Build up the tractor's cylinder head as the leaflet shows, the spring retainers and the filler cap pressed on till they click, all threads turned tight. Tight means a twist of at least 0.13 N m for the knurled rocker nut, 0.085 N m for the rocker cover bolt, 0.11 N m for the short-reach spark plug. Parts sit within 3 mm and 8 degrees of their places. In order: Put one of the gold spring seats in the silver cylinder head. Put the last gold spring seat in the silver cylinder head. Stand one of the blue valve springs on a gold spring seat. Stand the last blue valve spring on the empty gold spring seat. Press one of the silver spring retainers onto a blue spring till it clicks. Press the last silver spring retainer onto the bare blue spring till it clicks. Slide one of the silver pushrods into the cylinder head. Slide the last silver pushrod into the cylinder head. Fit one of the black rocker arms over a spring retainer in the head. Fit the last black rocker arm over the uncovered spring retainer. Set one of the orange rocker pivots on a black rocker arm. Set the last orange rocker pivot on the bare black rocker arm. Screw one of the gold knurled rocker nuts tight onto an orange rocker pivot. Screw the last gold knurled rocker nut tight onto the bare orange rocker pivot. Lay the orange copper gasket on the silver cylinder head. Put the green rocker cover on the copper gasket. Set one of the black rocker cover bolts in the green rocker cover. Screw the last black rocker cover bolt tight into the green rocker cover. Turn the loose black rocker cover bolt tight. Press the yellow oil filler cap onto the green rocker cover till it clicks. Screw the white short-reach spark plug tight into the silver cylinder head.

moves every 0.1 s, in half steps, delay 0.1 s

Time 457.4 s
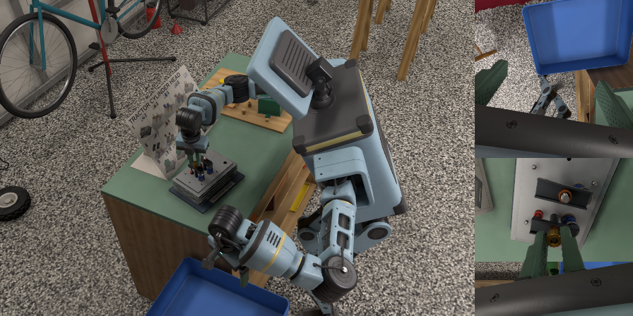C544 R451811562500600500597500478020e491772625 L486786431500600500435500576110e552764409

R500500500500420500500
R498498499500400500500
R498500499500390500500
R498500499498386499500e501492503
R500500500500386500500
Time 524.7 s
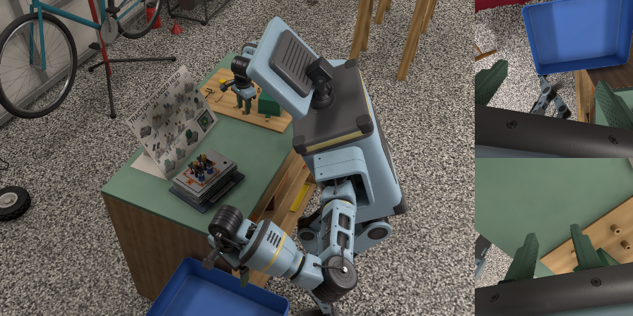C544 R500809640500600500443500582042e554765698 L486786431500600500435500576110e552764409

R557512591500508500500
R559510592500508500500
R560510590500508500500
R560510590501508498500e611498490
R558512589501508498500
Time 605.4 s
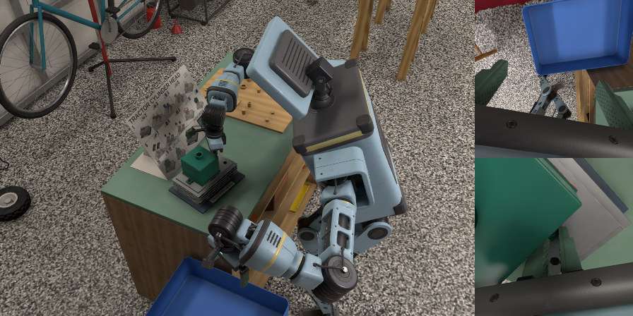C544 R466826579492599491473507596014e500763655 L486786431500600500435500576110e552764409

R501492503503470504500
R501492503503466504500e500490500
R501492503503466504500e500490500
R501492503503468504500e503490504
R501490503503474504500
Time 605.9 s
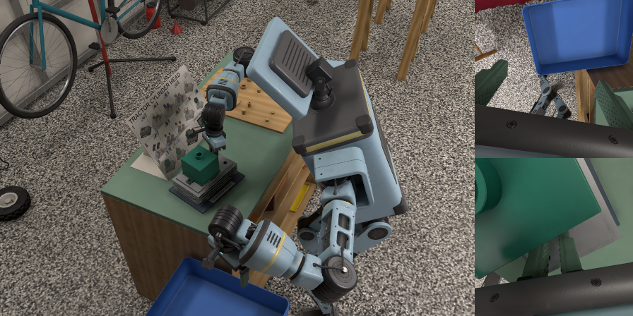C544 R466824579492599491446504584014e500761656 L486786431500600500435500576110e552764409

R499484502502482501500
R500472500500490500500
R500444500
R502422501
R501416498
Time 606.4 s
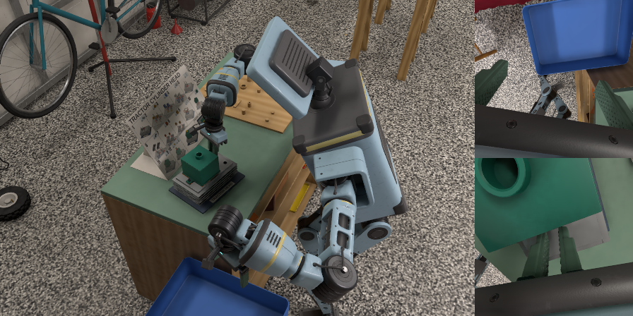C544 R466814580492599490436502577014e501756656 L486786431500600500435500576110e552764409

R498422495501500498505
R486442482504496497500e492462470
R473458468507494494500e481472447
R458464449509490491500e473478421
R447460438511488490500
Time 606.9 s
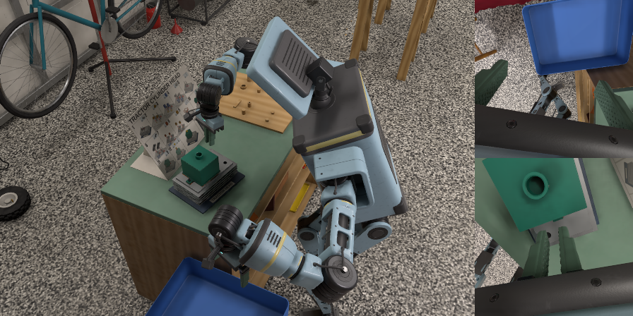C544 R464799576494600493435502576014e499748650 L486786431500600500435500576110e552764409

R443458434513488491500
R445462434514488489500
R449474443511490492500
R456490448510490493500
R462508458509492495500
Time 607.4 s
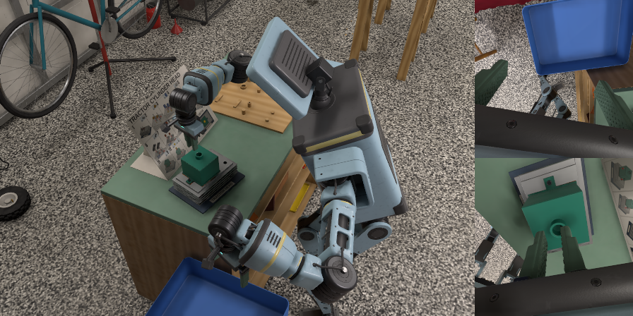C544 R449789559505600504427501568019e493744618 L486786431500600500435500576110e552764409

R472532469506494496500
R482558483505496498500
R490578493
R496586500e491538509
R499584502e493534514
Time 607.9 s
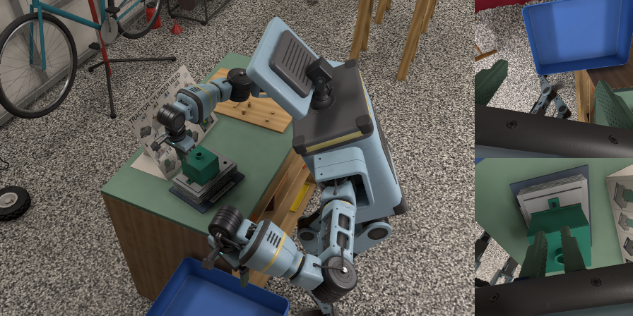C544 R443802552508599510423500564019e493753602 L486786431500600500435500576110e552764409

R500576500
R500572500
R500566500
R500550500500498500500
R500532500500494500500
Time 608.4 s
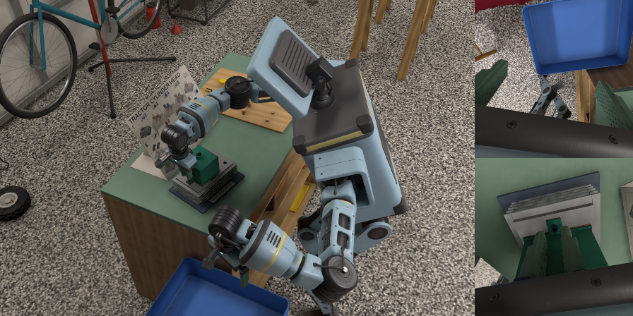C544 R443821552508599509423500564019e492763603 L486786431500600500435500576110e552764409

R500522500498490499500
R500516500498490499500
R500510500
R500504500500498500500
R500500500
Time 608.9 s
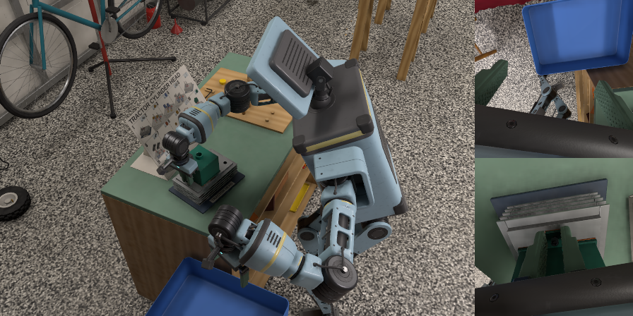C544 R443826552508599509420501559019e492765603 L486786431500600500435500576110e552764409

hold
R501498498500498500494
R501500498500494500500
R500500500500490500500
R500500500498486499500
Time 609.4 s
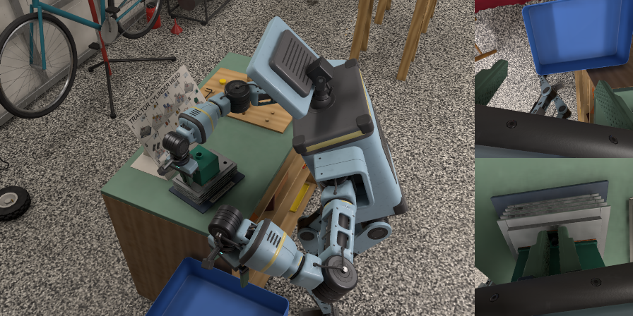C544 R443826552508599509417501556013e492765603 L486786431500600500435500576110e552764409

R500500500498484499500
R500500500499488497500
R502500501499478497500
R503500499495440496500e498496504
R503500499493420492500
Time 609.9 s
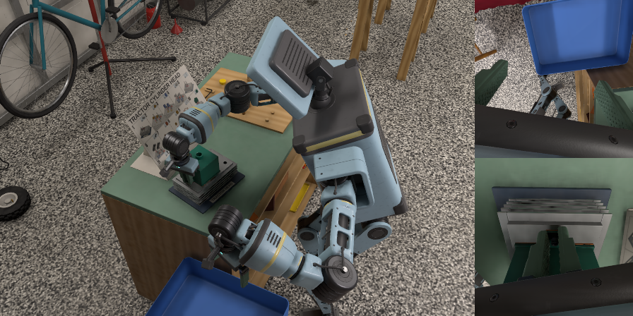C544 R443826552508599509408503539013e492765603 L486786431500600500435500576110e552764409

R502500501496448494500
R500500500500494500487
R497500501504552506500
R495500502507594510500e500494500
R495500502508610511500
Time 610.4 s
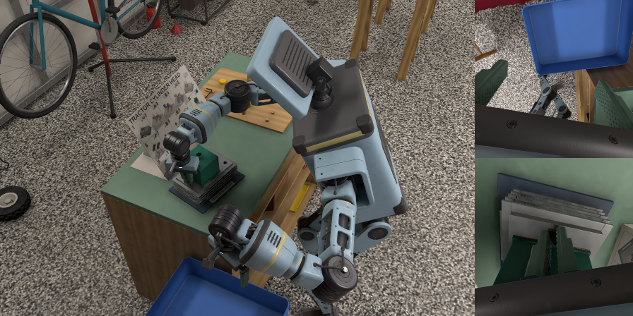C544 R444826552508599509406504534009e491765604 L486786431500600500435500576110e552764409

R496500503510612511500
R496500503508612511500e500496500
R499500502507598508500
R500500500505556504500
R501500498502504501510
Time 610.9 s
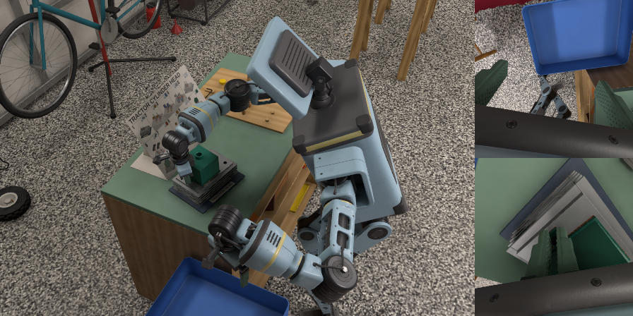C544 R443826553508599509474493596009e491764604 L486786431500600500435500576110e552764409

R502500496497448496504
R503500495493406492500e501498498
R503500495492390489500
R504500495492388489500
R504500497490388489500
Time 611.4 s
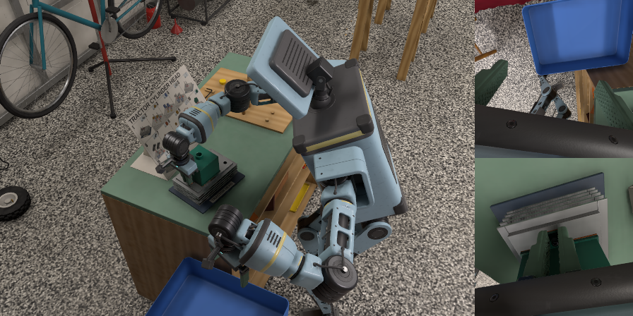C544 R443826552508599510420500560013e492764603 L486786431500600500435500576110e552764409

R503500499492402489500e499500502
R502500501495444496500
R500500500500496500487
R497498501505552504500
R495498502507592508500
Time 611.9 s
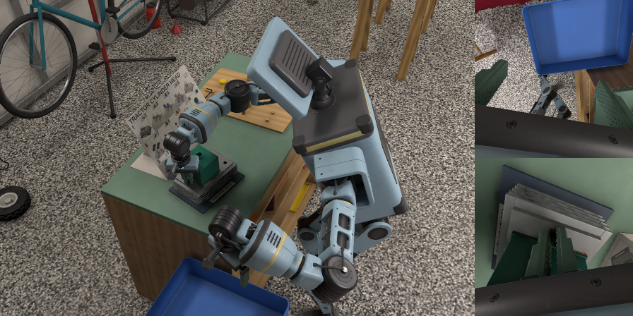C544 R444826552508599509402507516009e491765604 L486786431500600500435500576110e552764409

R495498502508610511500e501494498
R496498503510612511500
R496498503510612511500
R499498502508598511500e499494502
R500498500504558506500
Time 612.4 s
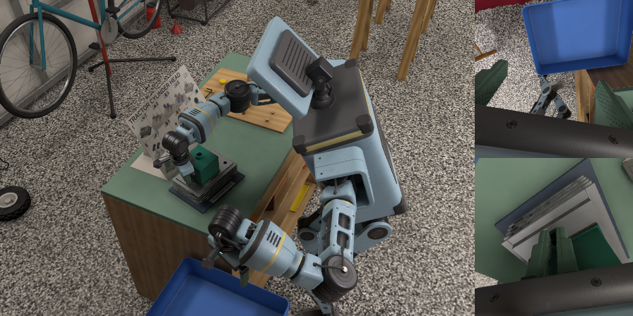C544 R443826553508599509460495591009e492765603 L486786431500600500435500576110e552764409

R501498498500506500510
R502498496496448494504
R503500495493406492500
R504502497491390491500e497500501
R503500499492388489500
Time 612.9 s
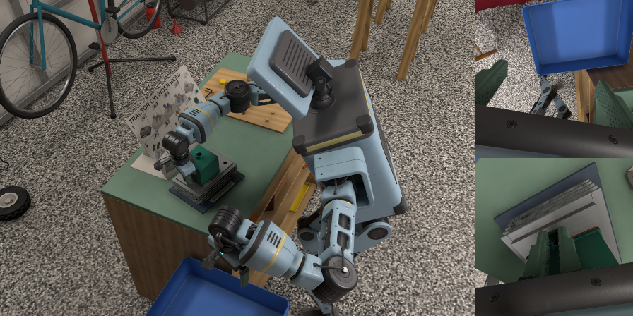C544 R443826552508599509434498575013e492765603 L486786431500600500435500576110e552764409

R503500499492388489500
R504500497493402490500
R503500499495444496500
R500500500500496500487
R497502501505552504500e502494496
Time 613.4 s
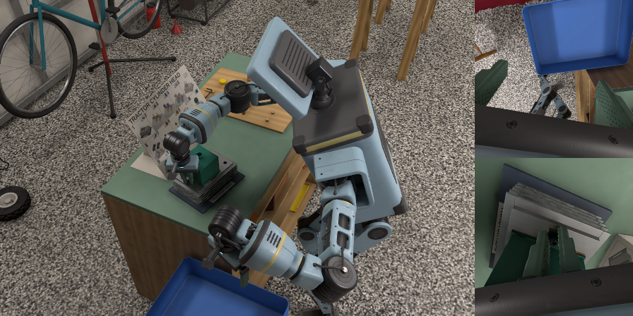C544 R444826552508599509401507509013e491765604 L486786431500600500435500576110e552764409

R495502502507594510500
R495502502508610511500
R496500503508612511500e500494500
R496500503508612511500
R498500504509598509500
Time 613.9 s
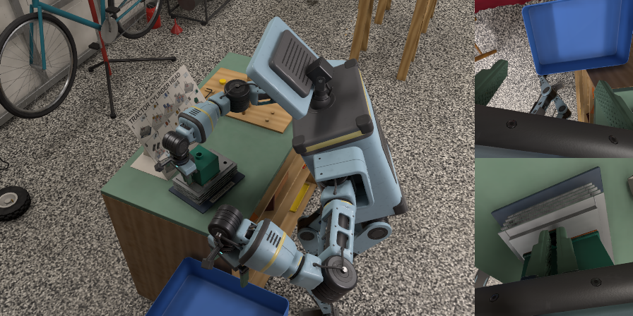C544 R443826553508599509443497582009e492764603 L486786431500600500435500576110e552764409

R500500500506558505500
R501500498502506501510
R502500496495448496504
R502500496493406492500e500498500
R502500496491390491500
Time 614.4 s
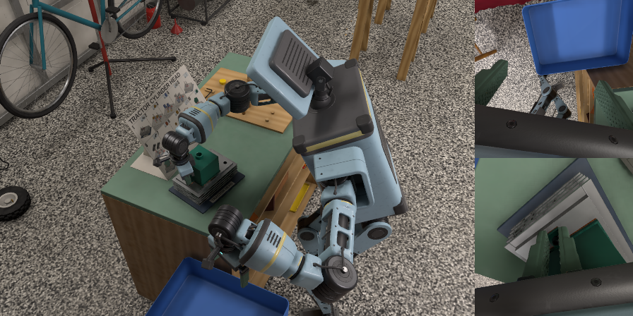C544 R443826553508599509442497582013e492764603 L486786431500600500435500576110e552764409

R504500497492388489500
R503500499492388489500e500500500
R503500499491402491500
R503500499495444496500
R500500500500494500487
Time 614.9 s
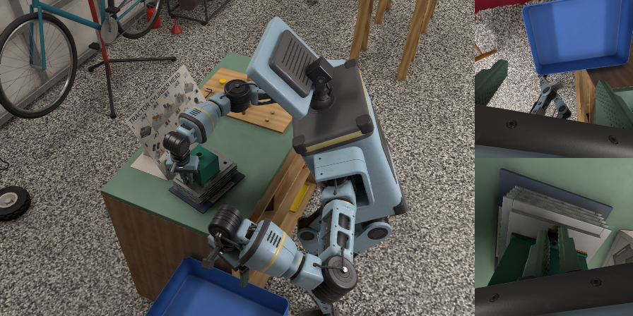C544 R444826552508599509401507509013e491765604 L486786431500600500435500576110e552764409

R497500501505552504500
R495500502507594508500
R494500504508610511500e499494497
R496500503510612511500
R496500503510610511500
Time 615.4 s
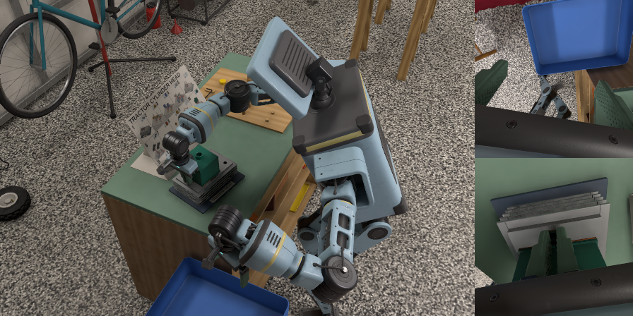C544 R443826553508599509434498575009e492764603 L486786431500600500435500576110e552764409

R499500502507598508500e500494500
R500500500504558506500
hold
hold
R502500496495454496510
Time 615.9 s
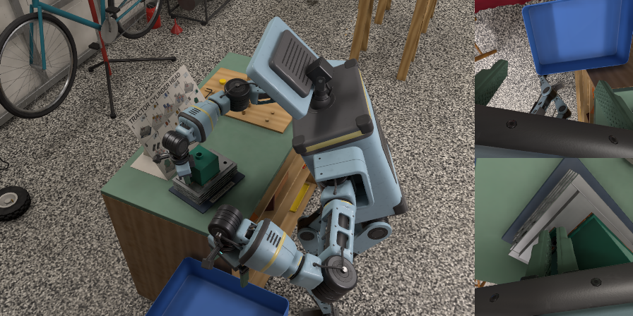C544 R443826553508599509475493597009e491763604 L486786431500600500435500576110e552764409

R503500495493408490504
R504500495492388489500
R504500497492388489500e502498501
R503500499492388489500
R503498499491396491500
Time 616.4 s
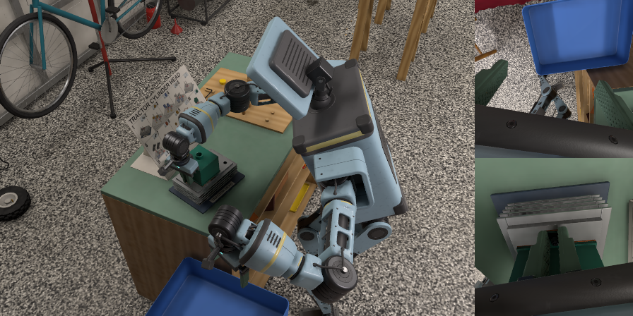C544 R443826552508599509411503546013e491765603 L486786431500600500435500576110e552764409

R503500499494436495500
R500500500498484499487
R497502501505542504500
R493502501507588508500e503492495
R495500502509608509500
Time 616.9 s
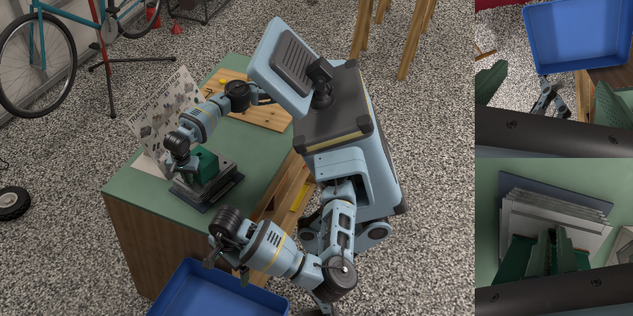C544 R444826552508599509408504539009e492764603 L486786431500600500435500576110e552764409

R495500502510612511500
R496500503510612511500
R498500504508604511500
R499500502504566506500
R501500498501518503510
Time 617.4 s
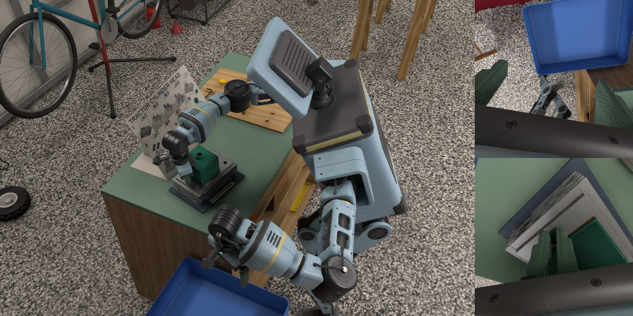C544 R443826553508599509471494595009e491765604 L486786431500600500435500576110e552764409

R502500496497458496504e502494496
R502500496494412493500
R502500496492392489500
R504502497492390489500
R503500499492388489500e499498502
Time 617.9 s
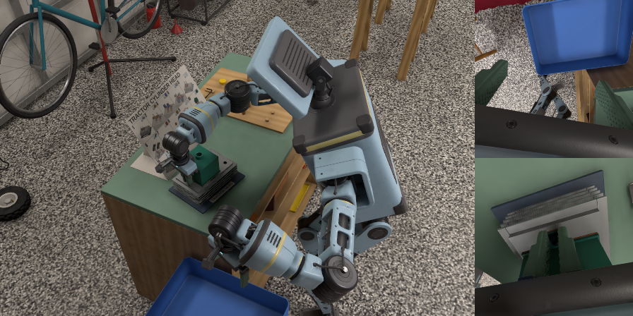C544 R443826552508599509423501564013e492765603 L486786431500600500435500576110e552764409

R503500499491396491500
R501500498494434495500
R500498500498484499487
R499500502505542504500
R496500503507588508500e500496496
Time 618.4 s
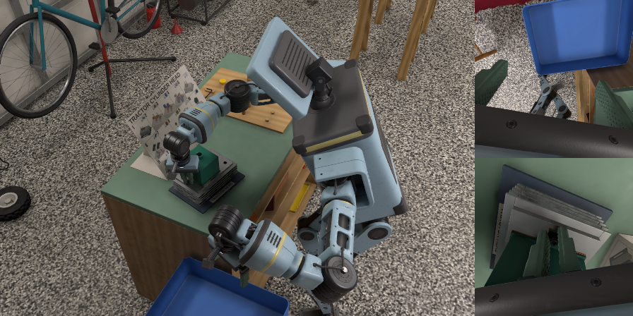C544 R444826552508599509402506521009e491765604 L486786431500600500435500576110e552764409

R494500504509608509500
R496500503508610511500
R496500503508610511500e500494500
R498500504509604509500
R499500502506566505500
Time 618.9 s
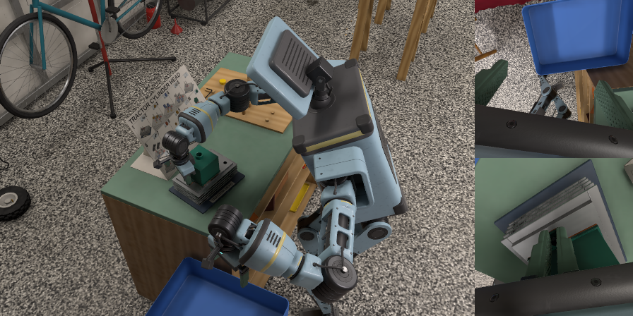C544 R443826553508599509465495594009e492764603 L486786431500600500435500576110e552764409

R501500498503516504510
R502500496496458498504
R502500496493412492500
R503500499492392489500e500498500
R504500497492388489500
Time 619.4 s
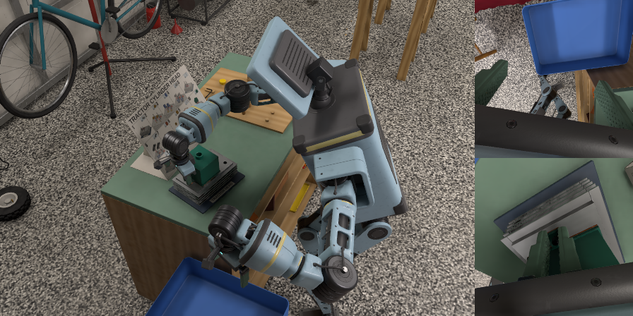C544 R443826552508599509429499571013e492764603 L486786431500600500435500576110e552764409

R504500497492390489500
R504500497493398490500
R501500498494434495500
R500500500498482499487
R499500502503542504500e500494500
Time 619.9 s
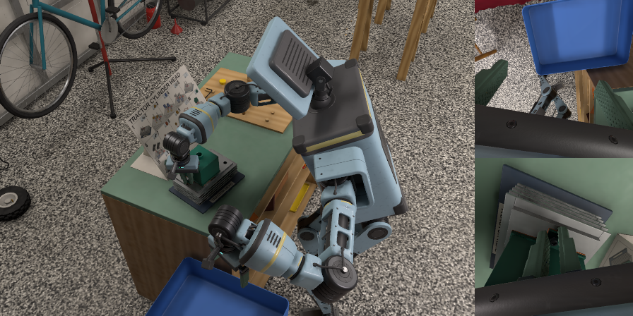C544 R444826552508599509401507510010e491765604 L486786431500600500435500576110e552764409

R494500504507588508500
R494500504508610511500
R496500505510612511500e500494500
R498500504510612511500
R498500504509604509500
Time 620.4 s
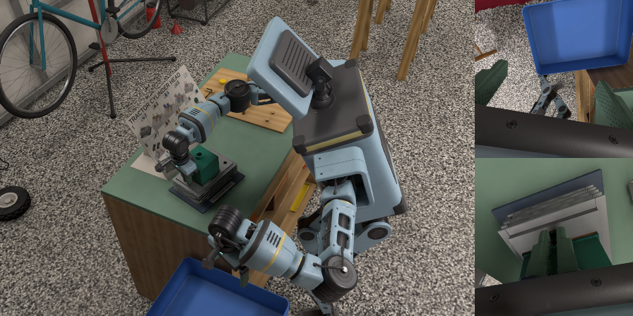C544 R443826553508599509440498580009e492764604 L486786431500600500435500576110e552764409

R499500502506564505500
R501500498502516501510
R502500496496458498504
R502500496493414492500e502496501
R504500497492392489500
